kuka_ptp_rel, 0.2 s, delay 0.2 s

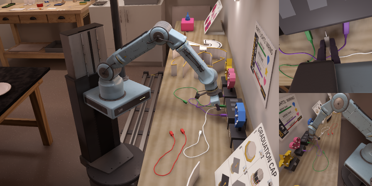R joints -20 49 7 91 -10 25 -14, 626 277 56, 26 19 -95, 58 -81 0, 10. Torso joints 493. Base. Camera 1307 -903 888, -65 59 -48, 70 72 -7

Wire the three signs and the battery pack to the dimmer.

PTP_REL {A1 -0.24, A2 0.75, A3 -0.07, A4 -1.65, A5 -0.24, A6 1.03, A7 -0.19}
GRIP(0.0)
